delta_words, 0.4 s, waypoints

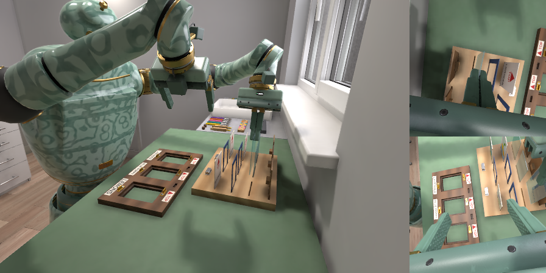R -33 113 541, 15 79 59, 97 -1 -23, 91. L 137 199 567, -12 93 -35, -95 0 32, 1. Base. Camera 377, 1 34 94, 100 -2 0

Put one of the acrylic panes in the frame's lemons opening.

R right 0 L left 32 up 45 away 9 tipnear 8 cw 18 tipright 5 close 1 B500500500
